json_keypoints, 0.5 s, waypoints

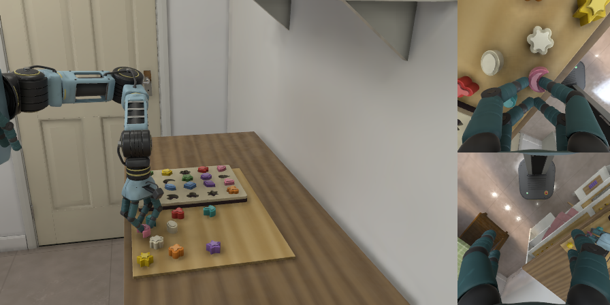R 283 -37 1220, 0 0 -100, 0 100 0, 112, tips 19 -66 131, 19 66 131, -19 66 131, -19 -66 131. L 388 283 939, 0 -1 -100, -27 -96 0, 12, tips 19 14 130, 19 -14 131, -19 -5 130, -19 6 130. Base. Camera 1051 -463 1513, -45 82 -36, 87 48 2
{"right": {"points": [283.2, -37.2, 1340.3, 282.9, -103.3, 1220.5, 282.9, 28.4, 1220.2], "thumb": [18.6, -65.8, 131.2], "index": [18.6, 65.7, 131.2], "middle": [-18.6, 65.7, 131.2], "ring": [-18.6, -65.7, 131.2]}, "left": {"points": [387.7, 283.2, 1059.5, 383.4, 267.2, 939.5, 392.0, 297.9, 939.4], "thumb": [18.8, 13.9, 130.3], "index": [18.6, -14.1, 130.9], "middle": [-18.6, -5.5, 130.2], "ring": [-18.6, 6.1, 130.1]}, "base": [0.0, 0.0, 0.000]}

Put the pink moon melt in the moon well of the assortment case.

{"right": {"points": [283.1, -37.6, 1340.3, 282.9, -103.5, 1220.4, 283.0, 28.2, 1220.3]}, "left": {"points": [360.0, 332.4, 1092.7, 360.5, 322.2, 972.7, 359.3, 342.2, 972.7], "thumb": [18.8, 7.2, 127.6], "index": [18.6, -1.0, 125.2], "middle": [-18.6, 5.2, 124.9], "ring": [-18.6, -4.5, 124.9]}, "base": [0.7, -0.2, 0.000]}
